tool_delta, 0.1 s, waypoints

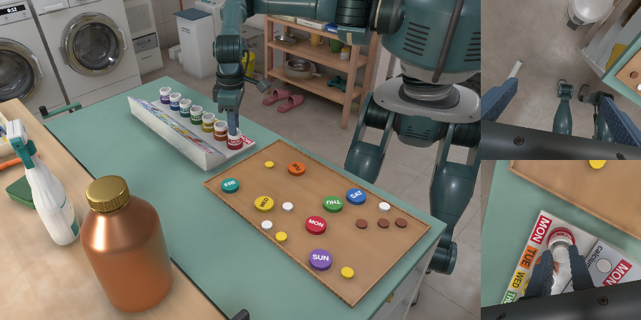R -42 524 807, -1 100 1, -17 1 -99, 22. L 516 361 411, 0 100 0, -89 0 45, 110. Base. Camera 596, -3 62 79, 100 5 0

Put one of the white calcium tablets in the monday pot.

R500500506500500500499 B500500500
